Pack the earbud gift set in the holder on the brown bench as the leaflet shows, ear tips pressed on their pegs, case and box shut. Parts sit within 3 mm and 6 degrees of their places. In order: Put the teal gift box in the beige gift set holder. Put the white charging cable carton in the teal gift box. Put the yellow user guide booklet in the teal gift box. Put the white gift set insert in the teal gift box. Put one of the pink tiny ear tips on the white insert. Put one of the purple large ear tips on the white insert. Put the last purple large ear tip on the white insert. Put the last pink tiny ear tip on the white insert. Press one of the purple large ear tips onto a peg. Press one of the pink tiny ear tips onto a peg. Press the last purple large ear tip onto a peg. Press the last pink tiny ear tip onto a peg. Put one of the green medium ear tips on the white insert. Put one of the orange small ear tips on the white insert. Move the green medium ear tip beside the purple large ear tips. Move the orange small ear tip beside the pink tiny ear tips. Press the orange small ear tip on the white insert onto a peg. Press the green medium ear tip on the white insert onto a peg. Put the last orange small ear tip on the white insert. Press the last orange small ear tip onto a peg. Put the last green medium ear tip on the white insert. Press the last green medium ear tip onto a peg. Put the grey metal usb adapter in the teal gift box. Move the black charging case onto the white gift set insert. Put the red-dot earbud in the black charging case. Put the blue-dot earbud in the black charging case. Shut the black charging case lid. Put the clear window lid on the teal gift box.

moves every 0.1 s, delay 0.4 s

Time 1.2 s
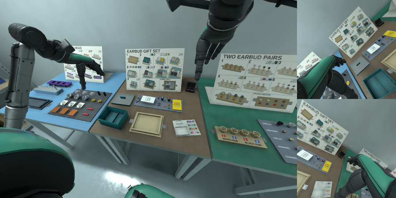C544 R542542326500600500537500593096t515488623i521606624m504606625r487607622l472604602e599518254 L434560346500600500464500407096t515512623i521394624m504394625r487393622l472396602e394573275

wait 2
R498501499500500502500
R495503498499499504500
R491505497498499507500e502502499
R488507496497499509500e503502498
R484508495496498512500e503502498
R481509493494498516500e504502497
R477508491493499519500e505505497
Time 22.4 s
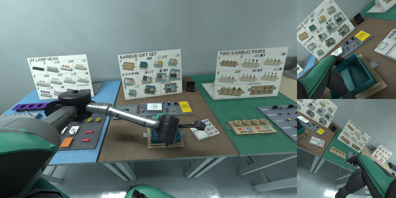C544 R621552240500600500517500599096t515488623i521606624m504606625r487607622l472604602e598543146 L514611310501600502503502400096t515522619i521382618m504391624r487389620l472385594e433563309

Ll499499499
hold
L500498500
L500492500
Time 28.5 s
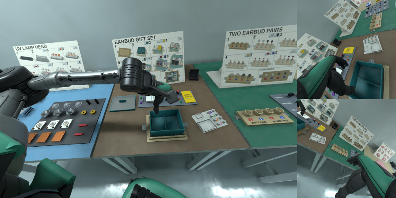C547 R618549235500600500517500599096t515488623i521606624m504606625r487607622l472604602e586523136 L509581315502600500428501431065t515493625i524413626m506413625r490460566l479461560e405539300

L498499510500519500500
L498500510500519500500
L498500510500520500500
L498500509501520500500
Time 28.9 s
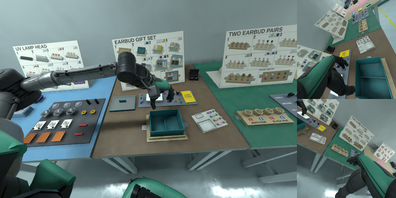C547 R618549235500600500517500599096t515488623i521606624m504606625r487607622l472604602e586523136 L509581319502600499413501450065t515493625i524413626m506413625r490460566l479461560e402539298

L498500509501520499500
L497500509500520500500
L497500510500520500500
L498500510500520500500
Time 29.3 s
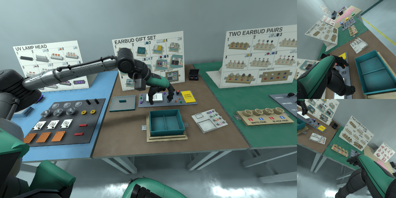C547 R618549235500600500517500599096t515488623i521606624m504606625r487607622l472604602e586523136 L508581322501600499403501476065t515493625i524413626m506413625r490460566l479461560e402540298

L498500510500519500500
L498500509500519500500
L498500509501520500500e514500509
L498501509501520500500
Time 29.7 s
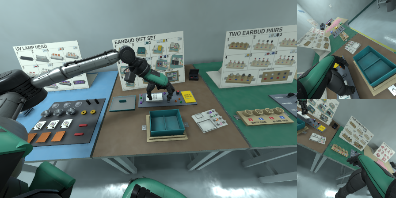C547 R618549235500600500517500599096t515488623i521606624m504606625r487607622l472604602e586523136 L507581326501600499400501504065t515493625i524413626m506413625r490460566l479461560e405541300

L498500510500520500500
L498500510500519500500
L498500510500519500500
L498500509501520500500
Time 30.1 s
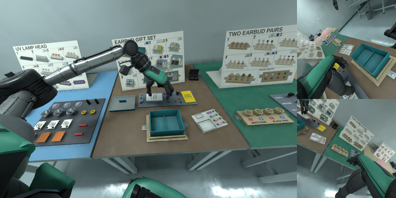C547 R618549235500600500517500599096t515488623i521606624m504606625r487607622l472604602e586523136 L506581330501600499405501532065t515493625i524413626m506413625r490460566l479461560e410542303

L498500509501520500500
L498500509501519501500
L498500509500519501500e523494508
L498500510500520500500e523491508
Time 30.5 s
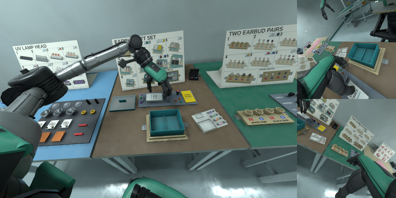C547 R618549235500600500517500599096t515488623i521606624m504606625r487607622l472604602e586523136 L505581334501600499417501556065t515493625i524413626m506413625r490460566l479461560e418543307

L498499510500520500500
L498501509501519500500
L498500509501519500500
L498500509501520500500
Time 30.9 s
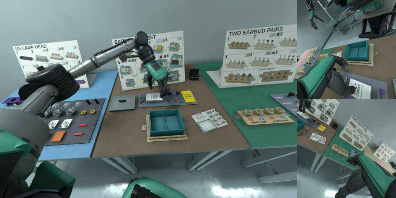C547 R618549235500600500517500599096t515488623i521606624m504606625r487607622l472604602e586523136 L504582338500600499436501577065t515493625i524413626m506413625r490460566l479461560e426543310

L498500509501520501500
L498500509501520501500
L498500510500519500500
L498504509500517500500e522492501
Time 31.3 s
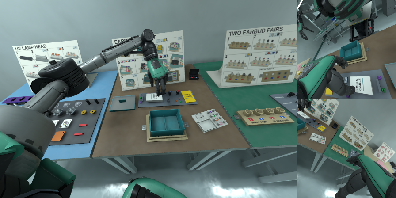C547 R618549235500600500517500599096t515488623i521606624m504606625r487607622l472604602e586523136 L503581342501600499460501592065t515493625i524413626m506413625r490460566l479461560e436541312

L499511507501515500500e517492500
L499516504501510501500e511497500
L500518501
L500513500500501500500
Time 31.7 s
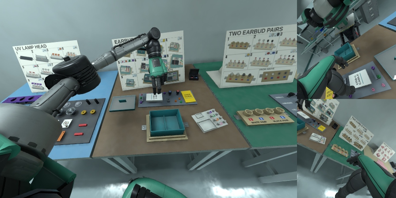C547 R618549235500600500517500599096t515488623i521606624m504606625r487607622l472604602e586523136 L502581345500600500487501599065t515493625i524413626m506413625r490460566l479461560e446540313

hold
L499501500
hold
hold
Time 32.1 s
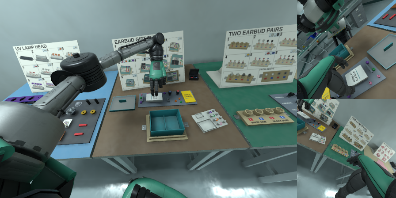C547 R618549235500600500516500599096t515488623i521606624m504606625r487607622l472604602e586523136 L502587347500600500502500600065t515493625i524413626m506413625r490460566l479461560e451538313

hold
hold
L498507498
L497514496
